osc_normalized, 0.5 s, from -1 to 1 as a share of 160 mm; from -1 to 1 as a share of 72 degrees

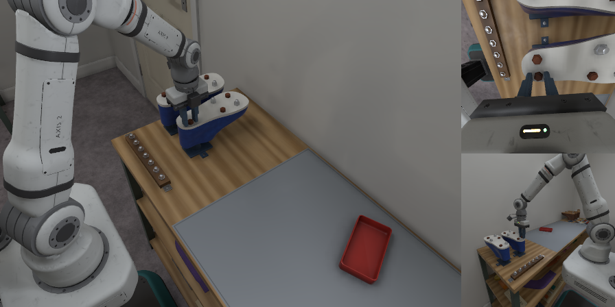R 490 197 154, 0 0 -100, 100 3 0, 24. Base. Camera 148 -484 810, 40 55 -73, 82 -57 2

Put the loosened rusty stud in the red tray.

[0.000, 0.003, 0.004, 0.000, 0.000, -0.131, 1.00, 0.000, 0.000, 0.000]
